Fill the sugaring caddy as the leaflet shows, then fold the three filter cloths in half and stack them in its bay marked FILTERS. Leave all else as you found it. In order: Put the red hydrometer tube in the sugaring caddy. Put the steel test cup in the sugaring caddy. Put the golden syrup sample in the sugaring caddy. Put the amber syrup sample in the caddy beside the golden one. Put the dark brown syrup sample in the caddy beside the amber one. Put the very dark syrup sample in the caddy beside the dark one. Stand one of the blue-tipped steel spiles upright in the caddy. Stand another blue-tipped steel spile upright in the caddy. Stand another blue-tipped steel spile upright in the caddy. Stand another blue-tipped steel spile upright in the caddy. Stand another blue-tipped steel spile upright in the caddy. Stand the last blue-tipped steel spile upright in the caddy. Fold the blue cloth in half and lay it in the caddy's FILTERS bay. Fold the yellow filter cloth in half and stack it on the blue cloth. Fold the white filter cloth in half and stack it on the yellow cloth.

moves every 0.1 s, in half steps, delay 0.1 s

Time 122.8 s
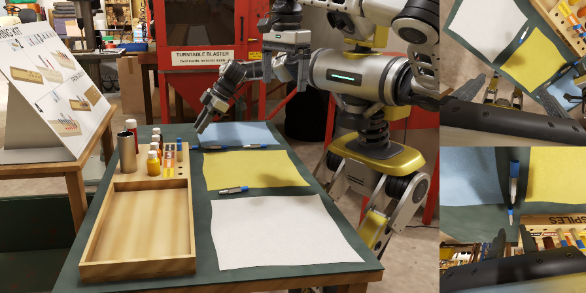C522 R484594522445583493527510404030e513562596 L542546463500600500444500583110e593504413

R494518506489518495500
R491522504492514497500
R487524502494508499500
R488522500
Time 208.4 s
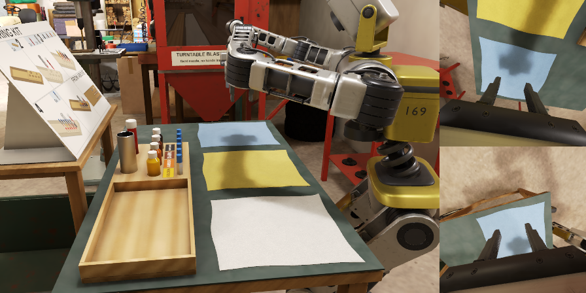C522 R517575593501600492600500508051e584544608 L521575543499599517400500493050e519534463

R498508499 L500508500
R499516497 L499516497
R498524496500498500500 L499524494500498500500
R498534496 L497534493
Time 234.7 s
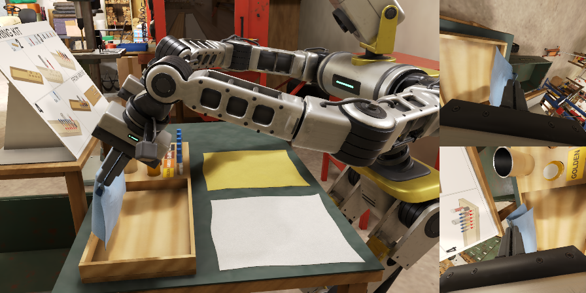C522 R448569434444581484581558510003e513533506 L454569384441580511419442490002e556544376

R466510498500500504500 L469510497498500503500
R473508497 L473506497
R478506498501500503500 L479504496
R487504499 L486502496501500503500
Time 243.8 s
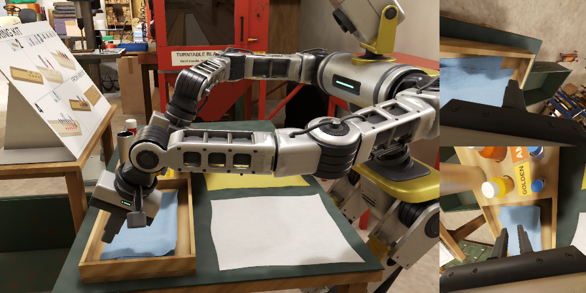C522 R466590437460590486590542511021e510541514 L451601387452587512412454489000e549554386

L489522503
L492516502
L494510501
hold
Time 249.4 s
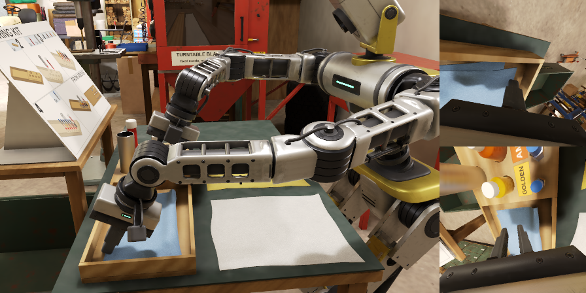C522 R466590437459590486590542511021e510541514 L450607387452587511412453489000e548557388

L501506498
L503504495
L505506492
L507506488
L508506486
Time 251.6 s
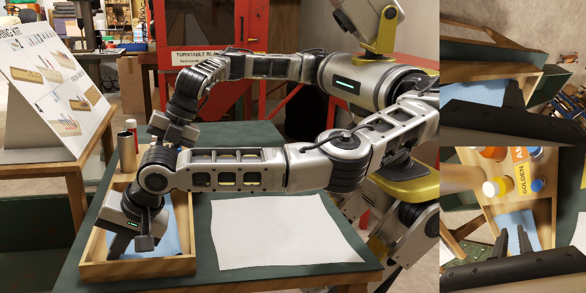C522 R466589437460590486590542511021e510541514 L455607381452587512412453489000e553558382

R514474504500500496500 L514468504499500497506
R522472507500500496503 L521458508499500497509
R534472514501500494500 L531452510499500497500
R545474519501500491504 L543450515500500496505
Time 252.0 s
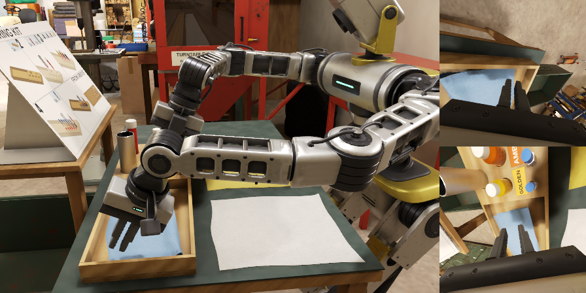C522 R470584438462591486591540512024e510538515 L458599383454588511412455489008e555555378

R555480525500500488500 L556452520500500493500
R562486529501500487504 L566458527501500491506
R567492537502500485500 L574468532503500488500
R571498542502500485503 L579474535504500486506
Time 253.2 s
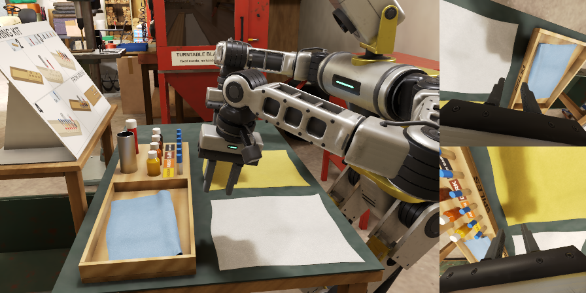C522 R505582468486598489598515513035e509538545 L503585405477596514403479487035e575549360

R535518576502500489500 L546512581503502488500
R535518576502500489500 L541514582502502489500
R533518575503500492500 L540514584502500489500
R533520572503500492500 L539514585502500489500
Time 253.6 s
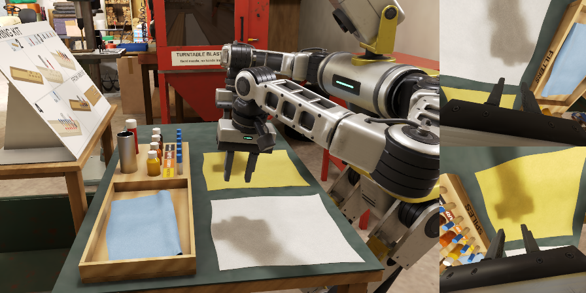C522 R513586484493599490599508512035e514542561 L513587422485598515402487488035e570550363

R530522568501500491500 L537516584502500489500
R528526565500500493500 L536518582502500489500e461500537
R524530560501500494500 L536520579501500491500
R520532555 L532522574503500492500
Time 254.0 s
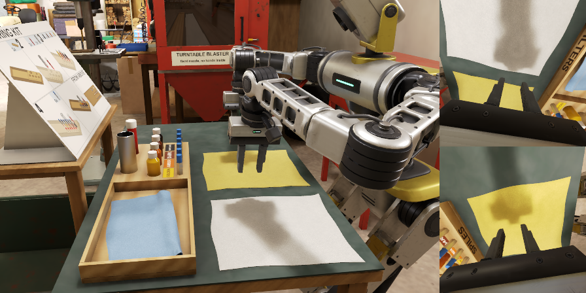C522 R519591499498600490599503512035e523544576 L521591440493599516401495487035e562551370

R515536545502500497500 L526528568501500494500
R509536534 L520530562500500496500
R506534525501500498500 L518534551500500496500
R504532519 L512536538
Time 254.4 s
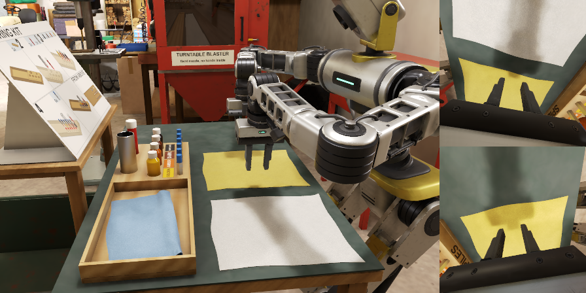C522 R523599510501600491599500512035e531547585 L527597456498599516401500487035e554553379

R504532512 L506538528
R503530507 L504538519
R501526503 L504534509
R500522500 L501530503
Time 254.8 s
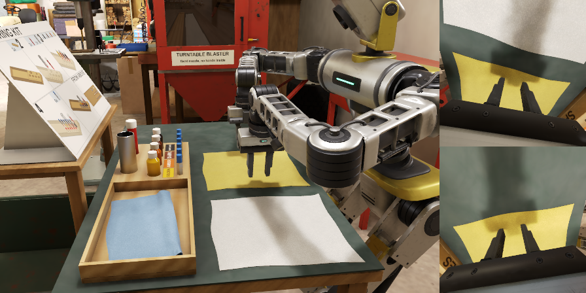C522 R523606512501600492599500512035e534549588 L529605462499599516401501487035e551558384

R498516499 L500524500
R498512499 L500518500501500498500
R500510500 L500512500
L500508500
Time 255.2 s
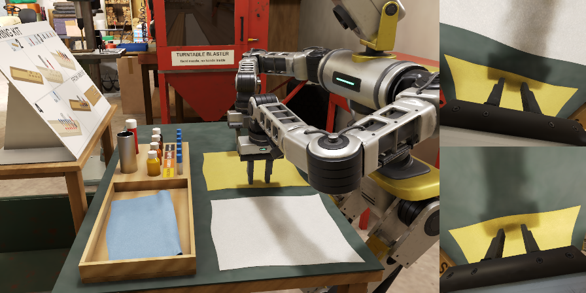C522 R523609512501600492599500512035e534550588 L529610462499599517401501487035e552561384

R500502500
hold
hold
R500502500
R500504500 L500504500499500502500
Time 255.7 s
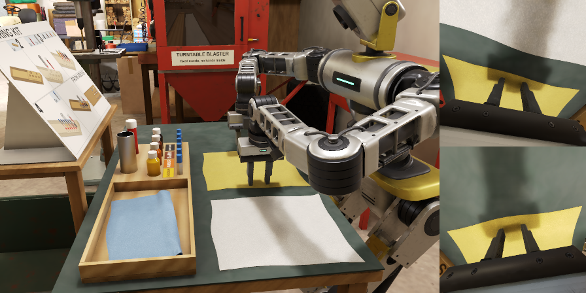C522 R523610512501600492599500512035e534551588 L529611462499599517401501487035e552561384

R500506500
R500506500 L500506500
R500506500
R500508500
hold
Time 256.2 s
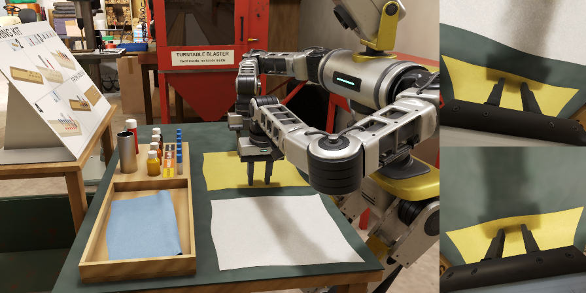C522 R523611512501600492599500512035e534551588 L529611462498599516401500487035e552561384

hold
R500506500498500499497 L500506500500500500497
hold
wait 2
R500506500500500500495 L500506500500500500495
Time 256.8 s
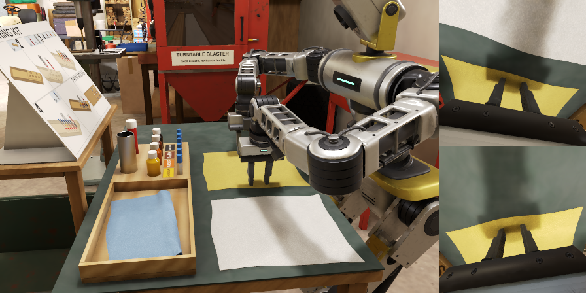C522 R523611512501600491599500512032e534551588 L529611462498599516401500487032e552561384

hold
hold
hold
R500506500501500498495 L500506500501500498495
hold
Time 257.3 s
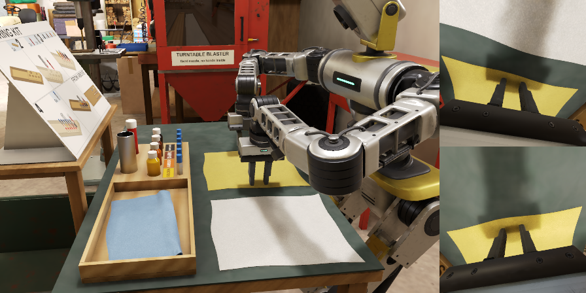C522 R523611512501600491599500513028e534551588 L529611462497599516401500487028e552561384

hold
hold
R500506500500500500495 L498508499500500500495
hold
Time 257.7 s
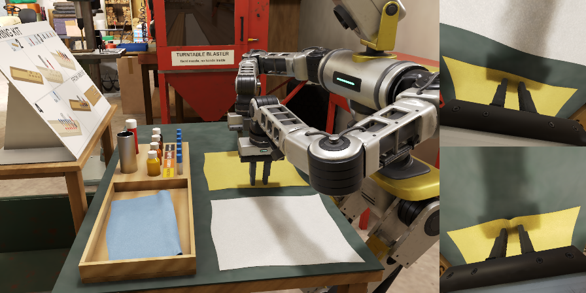C522 R523611512501600492599500512019e534551588 L529611462498599517401500487019e552561384

hold
R500506500498500499500 L500506500
R500506500498500499495 L500506500498500499495
hold
hold
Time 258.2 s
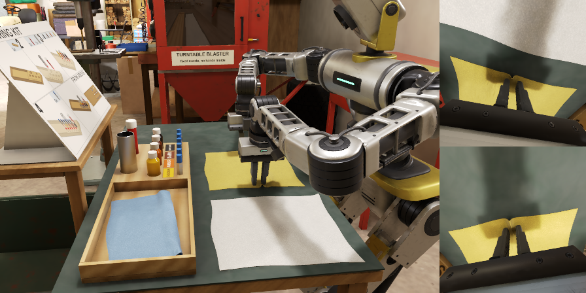C522 R523611512501600491599500512015e534551588 L529611462498599517401500487015e552561384

L498508499
R500508500500500500495 L498508499500500500495
hold
L498506499
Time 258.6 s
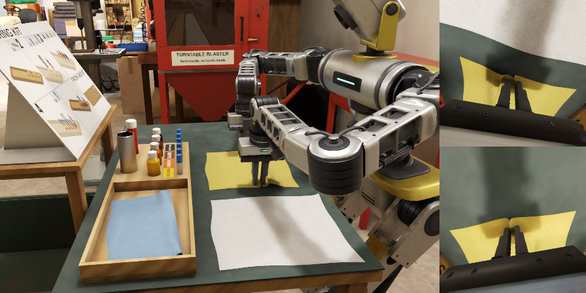C522 R523611512501600491599500512010e534551588 L529611462498599517401500487011e552561384

R499506502
R499506502501500498497 L498508499500500500497
hold
R502508501501500498503 L498506499
hold
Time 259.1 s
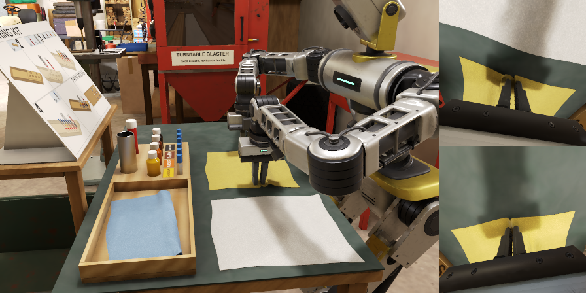C522 R523611512501600491599500513005e534551588 L529611462498599517401500487009e552561384

R502508501500500500495
L498508499
R502506501501500498500
hold
R502508501
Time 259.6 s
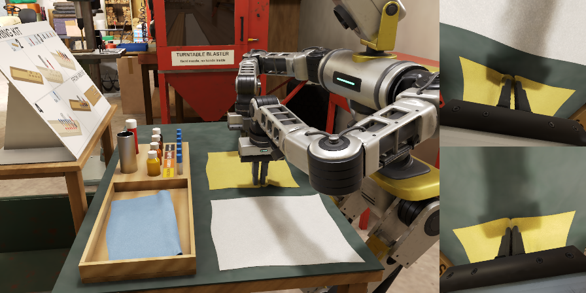C522 R523611512501600491599501513002e534551588 L529611462498599517401500487009e552561384

L498506499
hold
hold
L498508499
R502506501
hold
hold
R502508501
L498506499
hold
L498508499
hold
R502506501
hold
R502508501 L498506499
hold
hold
L498508499
R502506501
hold
R502508501
hold
L498506499
hold
L498508499
R502506501
hold
hold
R502508501
L498506499
hold
L498508499
hold
R502506501
hold
R502508501
L498506499
hold
L498508499
hold
R502506501
hold
R502508501
L498506499
hold
L498508499
hold
R502506501
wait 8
L498500499500500500504
L498498499500500500510
L497494501500502500500
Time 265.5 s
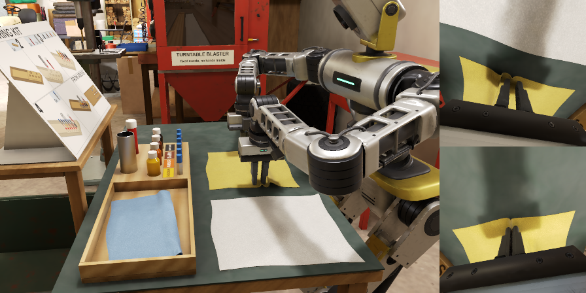C522 R523611512501600491599500513002e534551588 L529610462498599517401500487019e552561384

L498490503500502500517
L499488502
L497490501500500500508
L498494499
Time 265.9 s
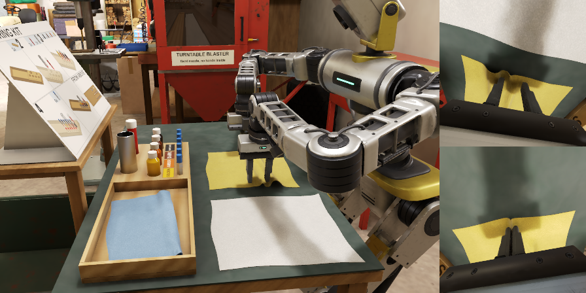C522 R523611512501600491599500513002e534551588 L529608462498599517401500488044e552560384

L500498500
L500498500
hold
hold
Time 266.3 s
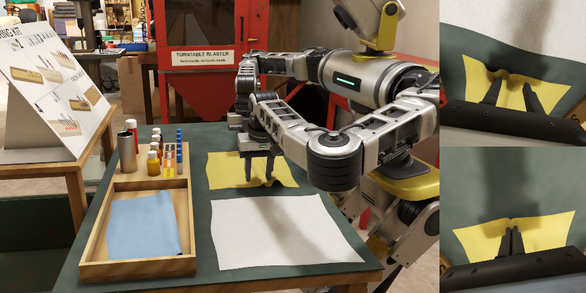C522 R523611512501600491599500513002e534551588 L528608462498599517401500488044e552560384

hold
L500504500
L499506502
L499510502
L499512502502498501500
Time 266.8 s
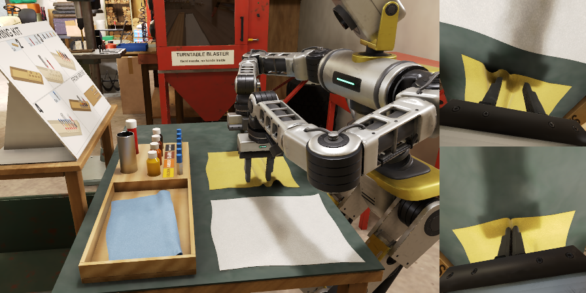C522 R523611512501600491599500513002e534551588 L528608462498599517401500488044e552560384

L500510500
L500506500
hold
hold
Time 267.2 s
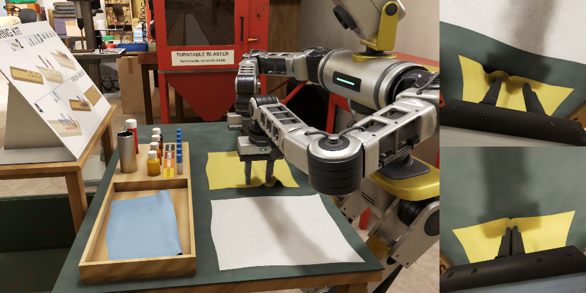C522 R523611512501600491599500513002e534551588 L528610462497598517401500487044e552561384

hold
hold
L500504500
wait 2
L500502500
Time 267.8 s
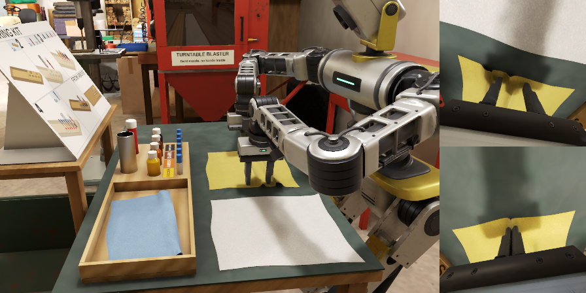C522 R523611512501600491599500513002e534551588 L529611462497598517401500487044e552561384

L500504500
L500506500500500500496
hold
L498504499500500500497
L498506499
L498506499500500500497
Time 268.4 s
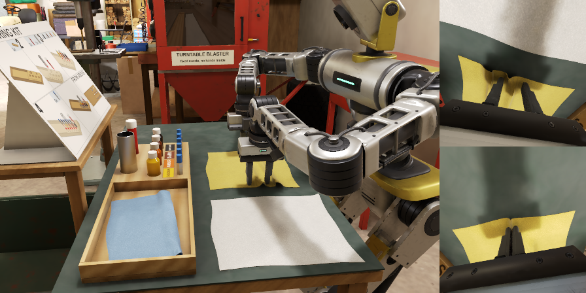C522 R523611512501600491599500513002e534551588 L529611462497598518401500487038e552561384

hold
L498506499500500500497
hold
L500504500500500500497
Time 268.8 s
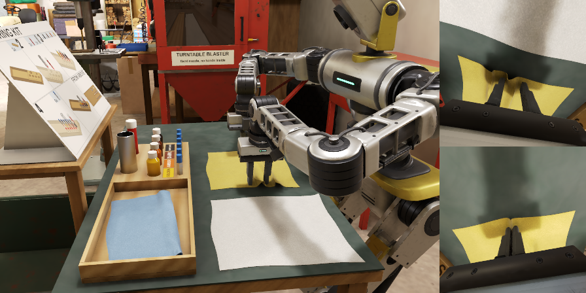C522 R523611512501600491599500513002e534551588 L529611462498598518401500487033e552561384

hold
L500506500500500500497
hold
L498506499498500499497
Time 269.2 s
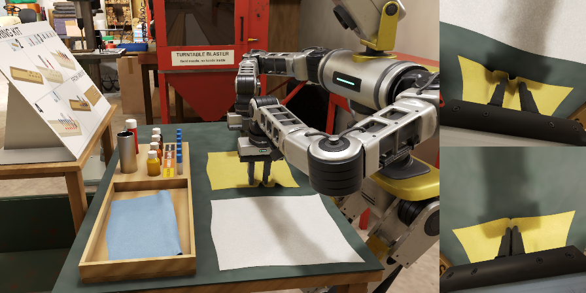C522 R523611512501600491599500513002e534551588 L529611462498598518401500487028e552561384

hold
hold
L500504500500500500497
L500504500500500500495
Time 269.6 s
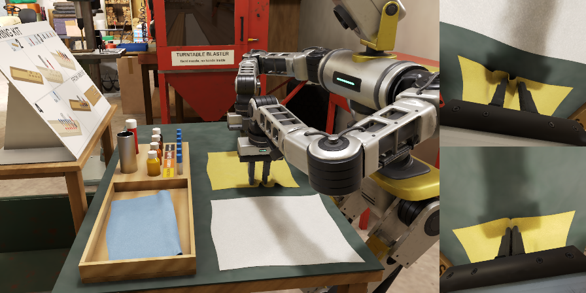C522 R523611512501600491599500513002e534551588 L529611462498598517401500488025e552561384

hold
L500506500500500500497
hold
L500504500500500500497
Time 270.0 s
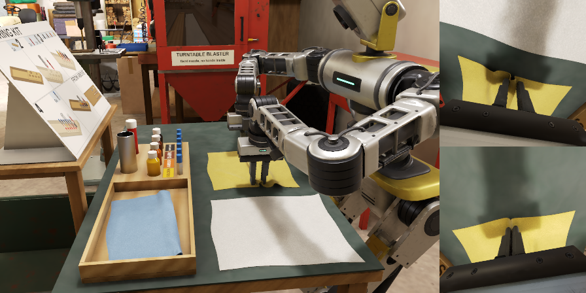C522 R523611512501600491599500513002e534551588 L529611462498598517401500488018e552561384

hold
L498504499500500500497
hold
L498506499500498500497
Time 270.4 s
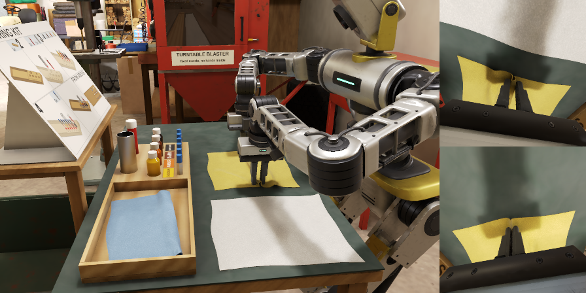C522 R523611512501600491599500513002e534551588 L529611462498598518401500488013e552561384

hold
L500504500500500500497
hold
hold
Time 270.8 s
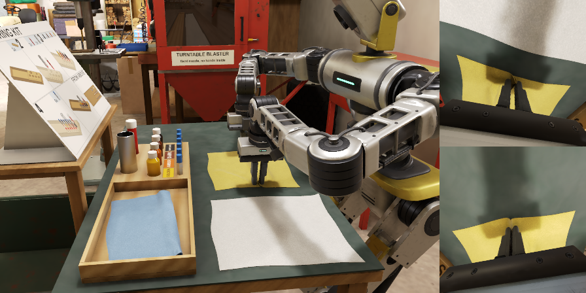C522 R523611512501600491599500513002e534551588 L528611462497598518401500487010e552561384

hold
L500506500500500500495
L500506500500500500495
hold
L498504499
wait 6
R502504501 L498502499
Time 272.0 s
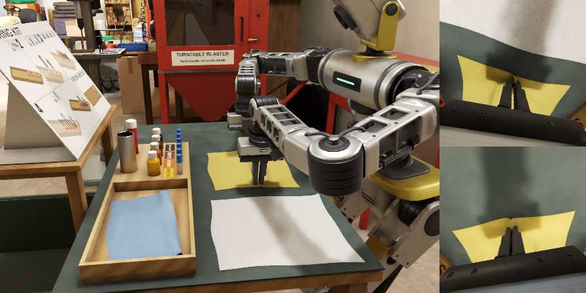C522 R523611512501600491599500513002e534551588 L529611462497598518401500488006e552561384

R502500501 L498498499
R502494501 L498492499
R502486501 L500484500
R499478502 L500478500
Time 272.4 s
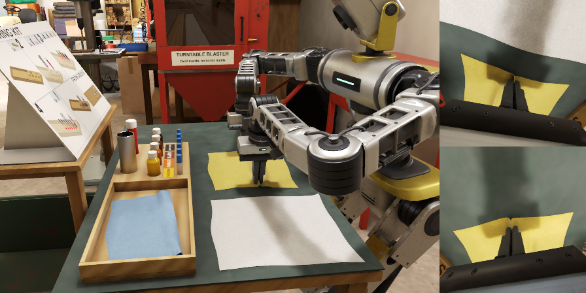C522 R523610512501600491599500513002e534551588 L528610462497598518401500487003e552561384

R499474502 L500474500
R500472500500502500500 L500472500498500499500
R500470500 L500470500
R499466502 L500466500
